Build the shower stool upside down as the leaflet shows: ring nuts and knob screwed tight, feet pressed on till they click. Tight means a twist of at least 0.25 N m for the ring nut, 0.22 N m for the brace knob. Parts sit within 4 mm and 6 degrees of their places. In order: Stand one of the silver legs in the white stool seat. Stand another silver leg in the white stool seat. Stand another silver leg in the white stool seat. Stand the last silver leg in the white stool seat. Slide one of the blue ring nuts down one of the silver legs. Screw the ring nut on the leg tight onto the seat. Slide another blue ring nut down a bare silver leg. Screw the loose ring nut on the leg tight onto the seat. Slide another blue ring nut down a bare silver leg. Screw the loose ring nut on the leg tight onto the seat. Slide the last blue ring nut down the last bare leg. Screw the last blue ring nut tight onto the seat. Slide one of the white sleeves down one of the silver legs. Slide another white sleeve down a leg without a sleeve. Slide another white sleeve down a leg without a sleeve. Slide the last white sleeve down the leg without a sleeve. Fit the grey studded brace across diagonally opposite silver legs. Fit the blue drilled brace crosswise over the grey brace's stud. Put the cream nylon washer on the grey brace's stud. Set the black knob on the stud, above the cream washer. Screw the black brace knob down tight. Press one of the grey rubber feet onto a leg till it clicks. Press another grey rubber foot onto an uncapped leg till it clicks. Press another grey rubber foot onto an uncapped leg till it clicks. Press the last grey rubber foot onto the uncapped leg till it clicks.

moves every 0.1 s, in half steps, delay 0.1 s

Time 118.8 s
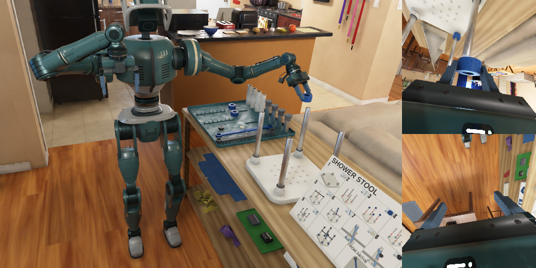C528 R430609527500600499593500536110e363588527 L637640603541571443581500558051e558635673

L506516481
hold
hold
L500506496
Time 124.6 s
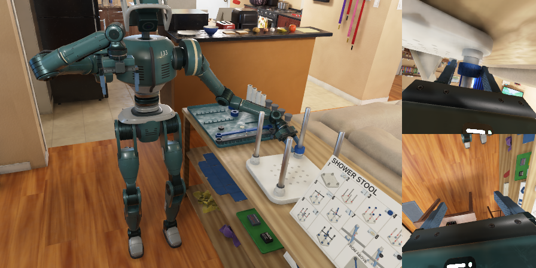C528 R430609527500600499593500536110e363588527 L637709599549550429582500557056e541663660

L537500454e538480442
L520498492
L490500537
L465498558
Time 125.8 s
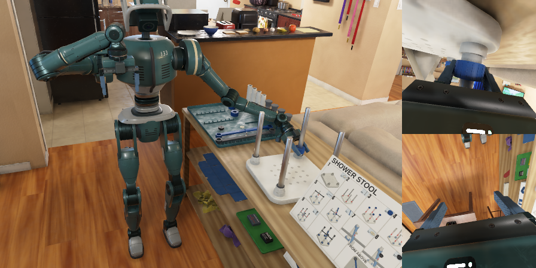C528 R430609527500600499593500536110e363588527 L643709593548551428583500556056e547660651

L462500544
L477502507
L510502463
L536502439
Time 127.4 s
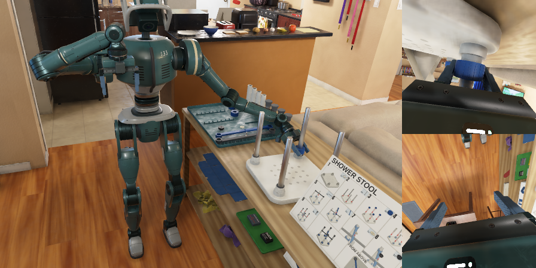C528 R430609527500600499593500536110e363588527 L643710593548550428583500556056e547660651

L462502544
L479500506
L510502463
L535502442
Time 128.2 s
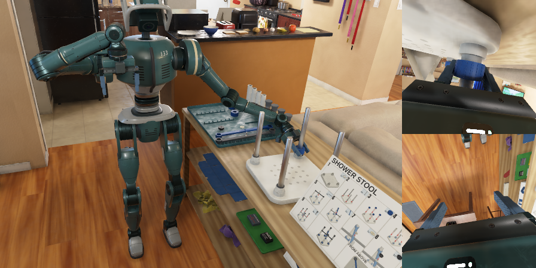C528 R430609527500600499593500536110e363588527 L642710594548550428583500556056e546661653

L469502549e469510558
L488500520
hold
hold
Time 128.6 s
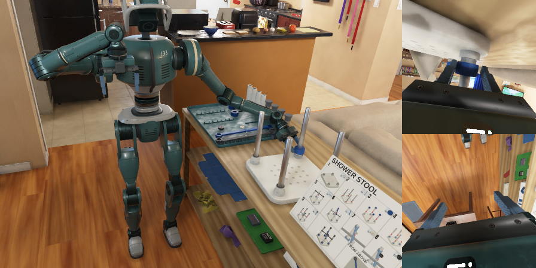C528 R430609527500600499593500536110e363588527 L638710601548550428583500556056e542662660

L494502496
L491504487
L511506461
L537502441
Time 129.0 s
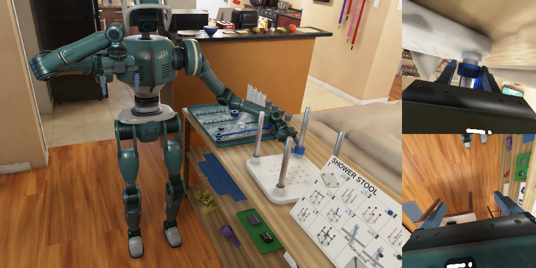C528 R430609527500600499593500536110e363588527 L637710599549550429583500556056e541663660

L538500456
L520498492
L490500537
L465500558
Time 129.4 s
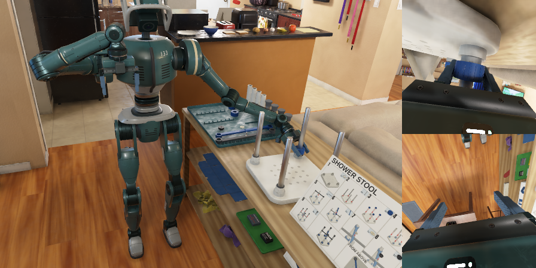C528 R430609527500600499593500536110e363588527 L643710593548550428583500556056e547660651

L462502544
L479502506
L510500463
L535500442
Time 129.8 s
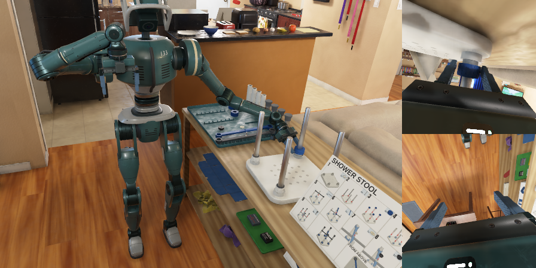C528 R430609527500600499593500536110e363588527 L638711598549550429583500556056e542663658

L538500456
L522500491
L489500535
L463498559
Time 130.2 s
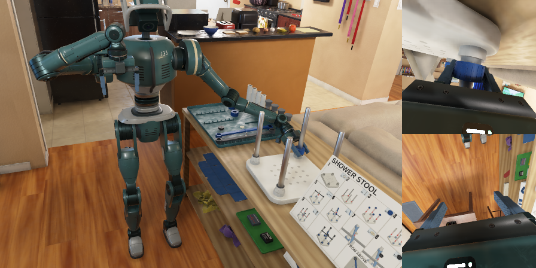C528 R430609527500600499593500536110e363588527 L643711593548550428583500556056e547660650

L461500547
L477502507
L512502462
L537502441
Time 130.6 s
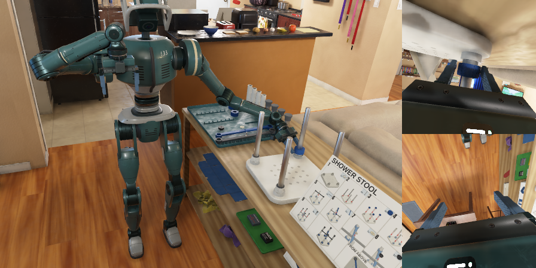C528 R430609527500600499593500536110e363588527 L637711599549550429583500556056e541663660

L536498457
L520498492
L490500537
L465500558
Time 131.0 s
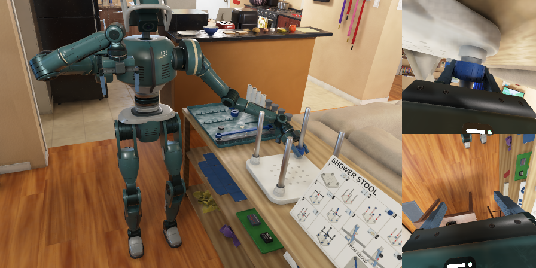C528 R430609527500600499593500536110e363588527 L643711593548550428583500556056e547660650

L462502544
L477502507
L512500462
L537502441
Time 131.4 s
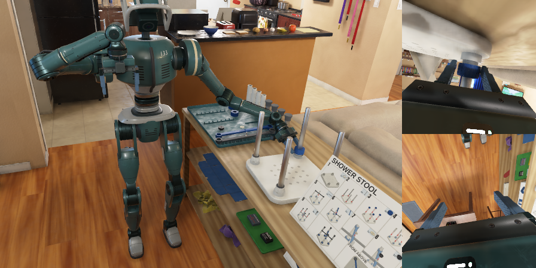C528 R430609527500600499593500536110e363588527 L637711599549550429583500556056e541663660

L537500454
L520498492
L490500537
L466500560e464514570
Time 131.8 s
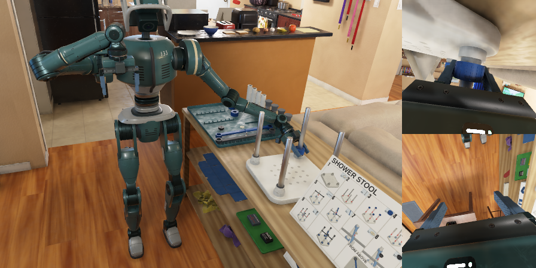C528 R430609527500600499593500536110e363588527 L643711593548550428583500556056e547660650

L469500549
L487498522
hold
hold
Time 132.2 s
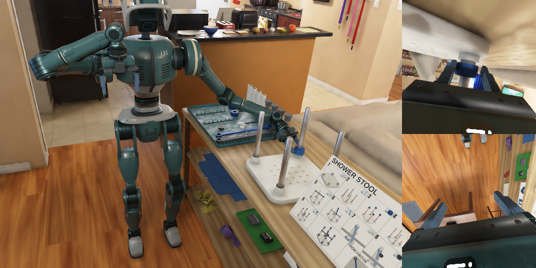C528 R430609527500600499593500536110e363588527 L638711601548551429583500556056e542662660

L493500495
L491500487
L509502461
L535500442
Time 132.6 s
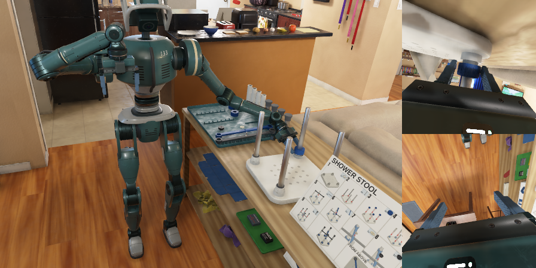C528 R430609527500600499593500536110e363588527 L638711598549550429583500556056e542662658

L537500454
L522500491
L490500537
L465498558
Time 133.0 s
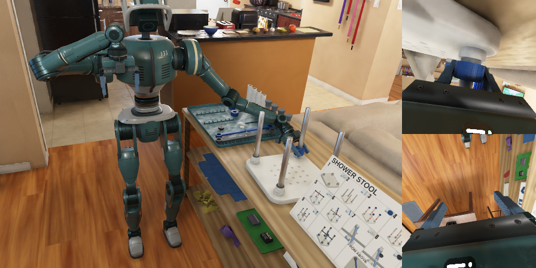C528 R430609527500600499593500536110e363588527 L643711593548550428583500556056e548660650

L462500544
L477502507
L510502463
L535502442
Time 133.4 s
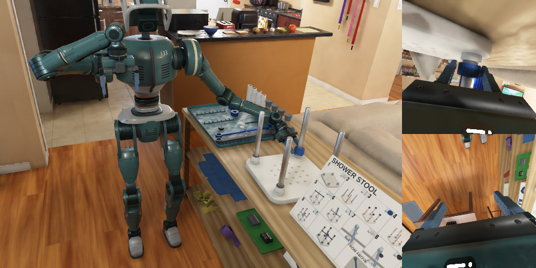C528 R430609527500600499593500536110e363588527 L638711599549550429582500557056e541663660

L536500457
L520498492
L489500535
L465500558
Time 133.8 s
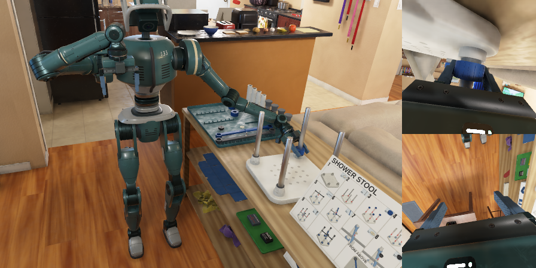C528 R430609527500600499593500536110e363588527 L643711593548550428583500556056e547660650

L462502544
L477500507
L510500463
L535502442
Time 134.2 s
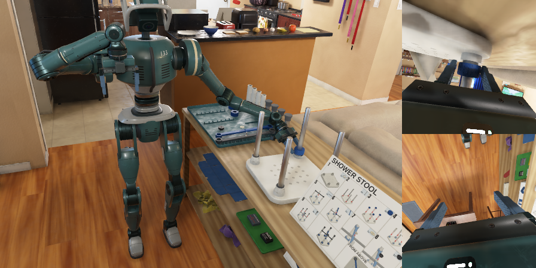C528 R430609527500600499593500536110e363588527 L637711599549550429583500556056e541663660

L537500454
L523500488
L490500534
L465500558
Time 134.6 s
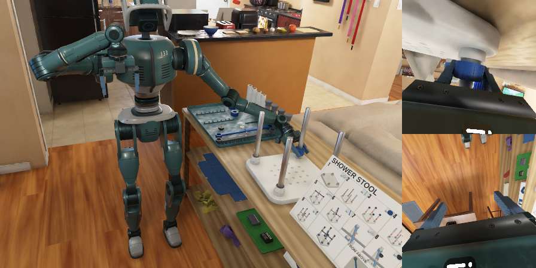C528 R430609527500600499593500536110e363588527 L643711593548550428583500556056e547660650

L460500545
L475500508e480506531
L510498463
L537500441
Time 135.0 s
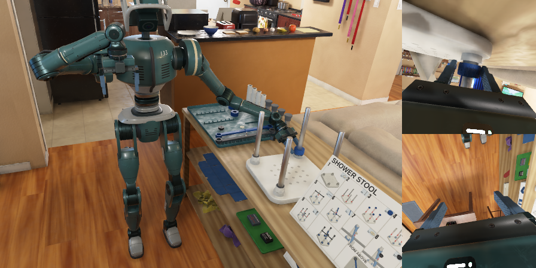C528 R430609527500600499593500536110e363588527 L637711599549550429582500557056e541663660

L539500453
L522500491
L490500537
L465498558500498500500
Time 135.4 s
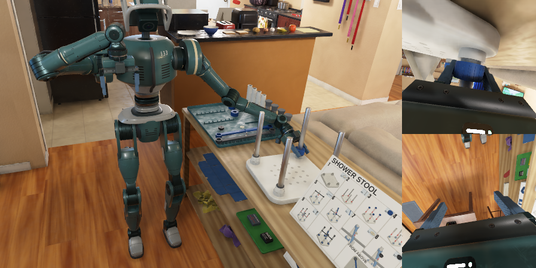C528 R430609527500600499593500536110e363588527 L643711593548550428583500556056e548659650

L471502544500490500500
L493500508500484500500
L507500483500480500500
L508500480500480500500
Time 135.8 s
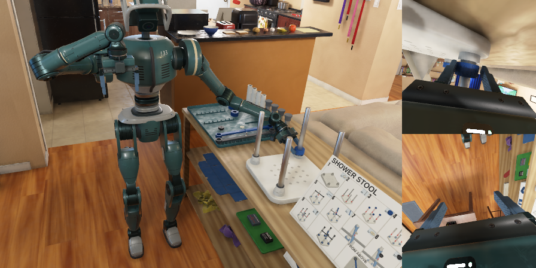C528 R430609527500600499593500536110e363588527 L639711599554550433578500563056e541663660

L503500489500486500500
hold
hold
L500500500500500500490
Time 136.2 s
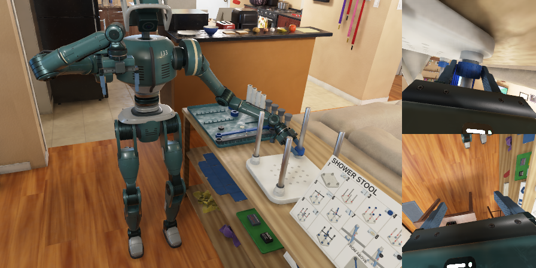C528 R430609527500600499593500536110e363588527 L640711597559551437573500569056e541663660

hold
L499500498
hold
L499500498500504500494
L499502498500516500500
L496500497500534500500
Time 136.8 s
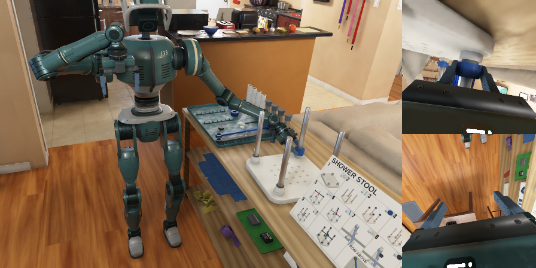C528 R430609527500600499593500536110e363588527 L640711597559550437573500569051e541663660

L496500497500544500500
L496500497500542500500
L496500497500532500500
L496498500500524500500
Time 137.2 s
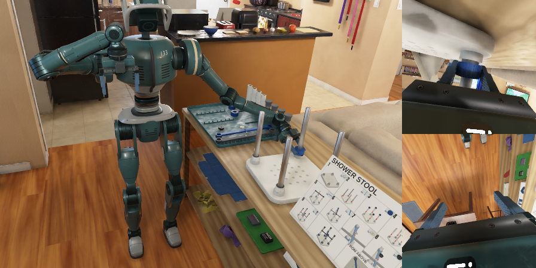C528 R430609527500600499593500536110e363588527 L640711597543550425587500550050e547659654

L496498500500516500500
hold
hold
hold
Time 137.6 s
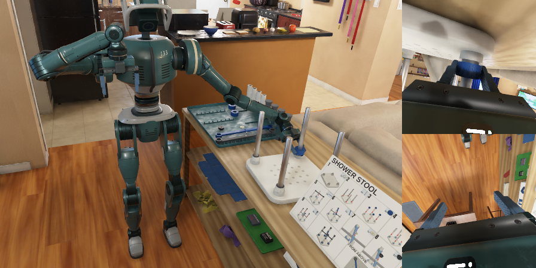C528 R430609527500600499593500536110e363588527 L639711596536550421591500541051e551656651

L496498502500504500515
hold
hold
hold
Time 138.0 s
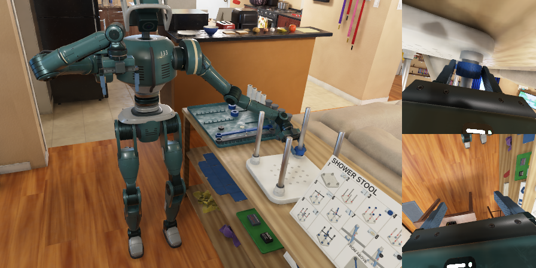C528 R430609527500600499593500536110e363588527 L639711597535550421591500541064e551656651

L497494508506498504500
L492484524513488509500
L486474539519480511508
L480468548522474511500
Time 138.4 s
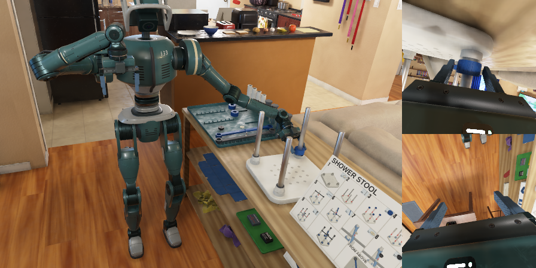C528 R430609527500600499593500536110e363588527 L639710599536555424590501543065e549657656

L480464557520472512500
L483460576513468509500e479458599
L489454593505464504500
L489456602501462502500
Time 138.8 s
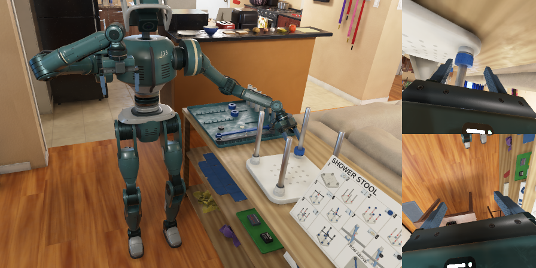C528 R430609527500600499593500536110e363588527 L635702611545567441580500560073e544651677

L490456604499462503500
L491456606499462503500
L492456607499462503500
L490456608500462500500
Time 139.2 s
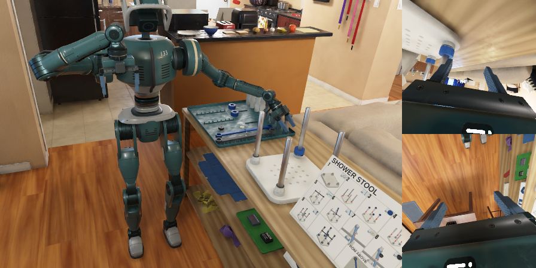C528 R430609527500600499593500536110e363588527 L633692633558568455561501579073e534647692

L490456608500462500500
L490458608501462502500
L489458607501462502500
L489456607500462500500
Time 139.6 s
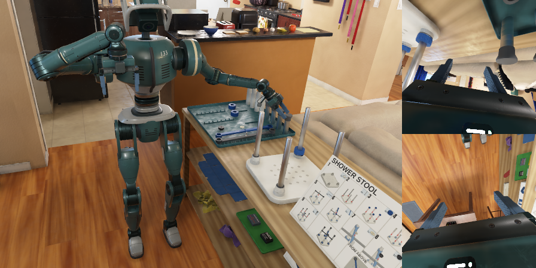C528 R430609527500600499593500536110e363588527 L630683656568568472537501593073e523646699

L488456607500462500500e463520499
L484462609500460500500e466522495
L479470608501460502500e469514500
L471482607501460502500e468504507
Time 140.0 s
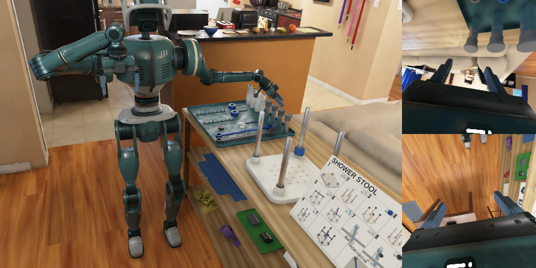C528 R430609527500600499593500536110e363588527 L627673681573568494507501600073e514649701

L465490603500460500500
L457502601500460500500
L450514595501460502500
L443528590501460502500
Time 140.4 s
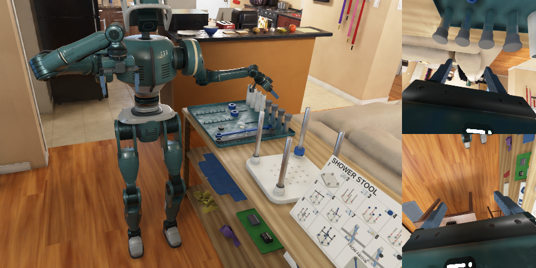C528 R430609527500600499593500536110e363588527 L619672702571569515479501598073e506651701

L438538586500462500500
L434546586500462500500
L430548583500462500500
L431548580501462502500
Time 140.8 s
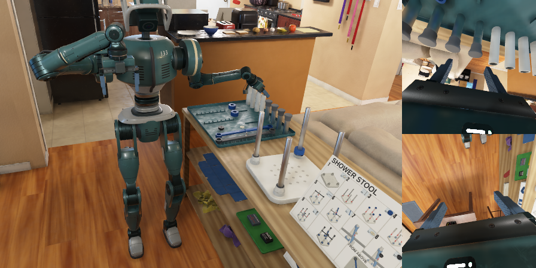C528 R430609527500600499593500536110e363588527 L607679718565569531456501590073e498654699

L429548581501462502500
L429550581501462502500
L428550579500462500500
L428550579500462500500
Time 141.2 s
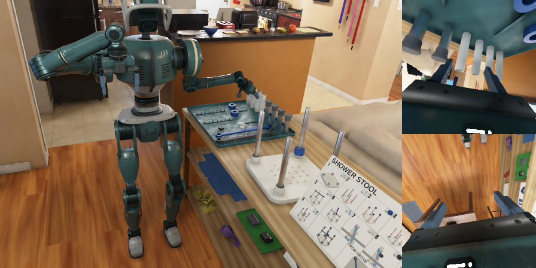C528 R430609527500600499593500536110e363588527 L592689735554570547433501575073e490659695

L428546579501462502500e485510488
L428548579501462502500e491508491
L426548580501462502500
L427548578500462500500
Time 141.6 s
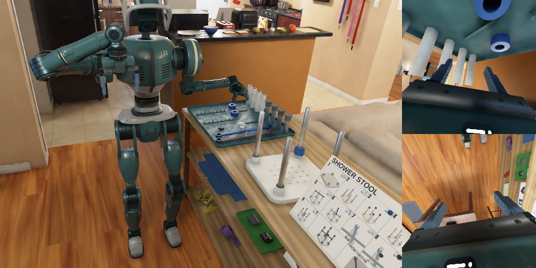C528 R430609527500600499593500536110e363588527 L577699752538570560416500553073e486662691

L433544570500466500500
L458526542500480500500
L487508514501492502500
L498500501
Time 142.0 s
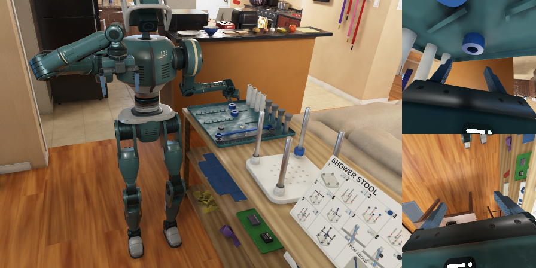C528 R430609527500600499593500536110e363588527 L564708765524571567406500533073e487663690

L502500499
L503510501
L504546500
L505578497499500498500
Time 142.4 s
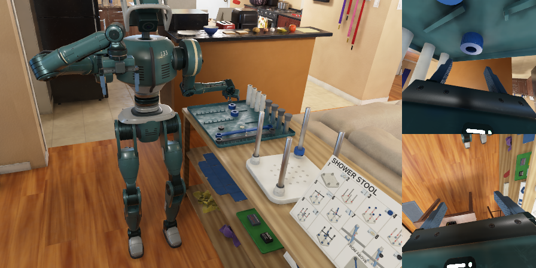C528 R430609527500600499593500536110e363588527 L564709765523571567406499533073e488663690

L503572496
L501544497
L500518500
hold
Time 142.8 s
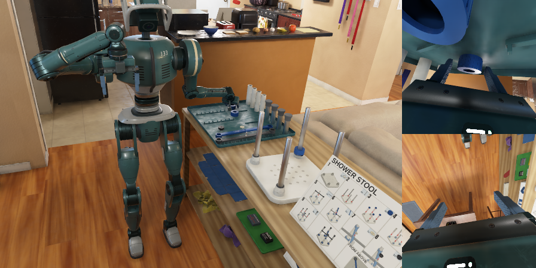C528 R430609527500600499593500536110e363588527 L565722765523571567406500533073e492666687

L500500500
L500500500500502500460
L500500500500500500460
L500500500500500500460
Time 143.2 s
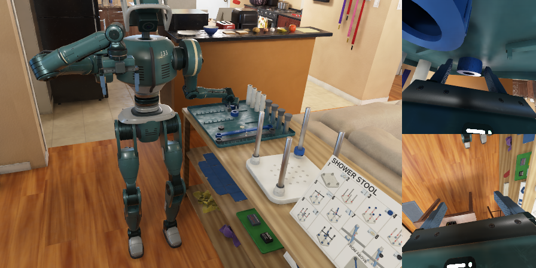C528 R430609527500600499593500536110e363588527 L565723765524571567406500533064e492666687

L500500500500500500460
L500500500500500500460
L500500500500500500490
L502490499500500500490
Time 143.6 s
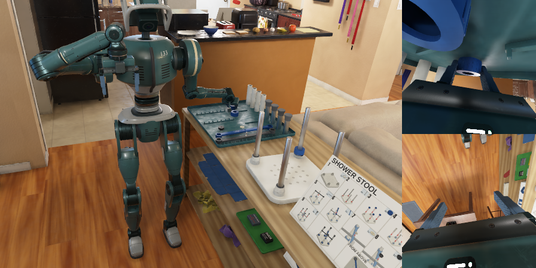C528 R430609527500600499593500536110e363588527 L565723765524571567406500533050e492666687

L504448495500502500490
L512408489500506500500
L532398475500518500500
L554408461500528500500
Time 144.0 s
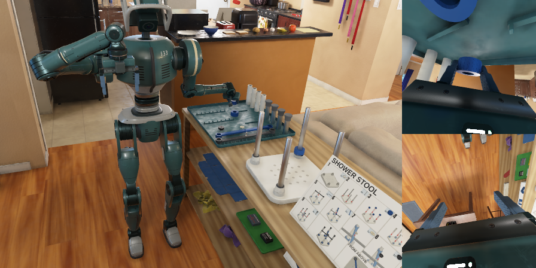C528 R430609527500600499593500536110e363588527 L567710763526571566407500536050e489664688

L568414449500534500500
L574416447498536501500
L573418445498538501500
L573418445500538500500e517462538
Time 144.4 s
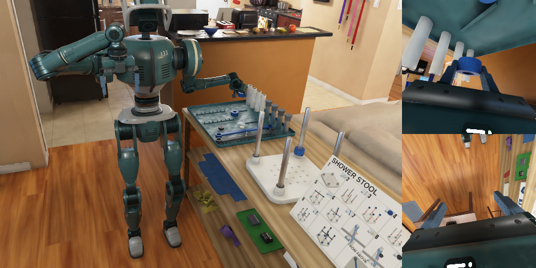C528 R430609527500600499593500536110e363588527 L582690752543571556420500560050e489658696

L573420445500536500500
L571420446500536500500
L572418443500538500500e547480517
L570418444500536500500e553488507
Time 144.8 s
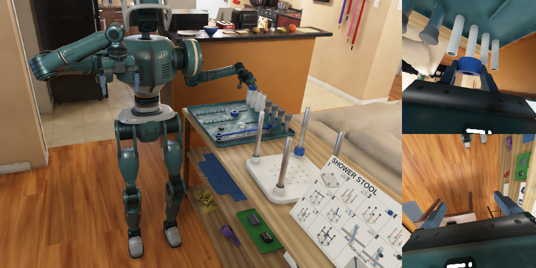C528 R430609527500600499593500536110e363588527 L596675742554571545436500577050e493652701

L572416443500536500500e564492501
L568420445500536500500e563480508
L567424437500538500500e566482502
L563426430500540500500e568482497
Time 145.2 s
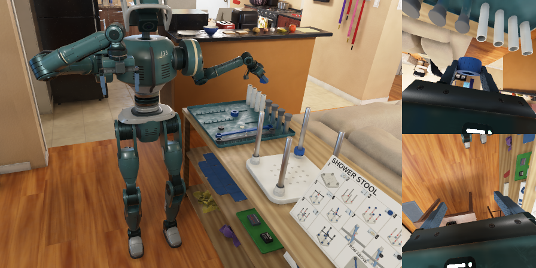C528 R430609527500600499593500536110e363588527 L612656728565571527462500592050e508648703

L558434416500540500500
L551446407500540500500
L539460397500540500500
L531470390499540498500
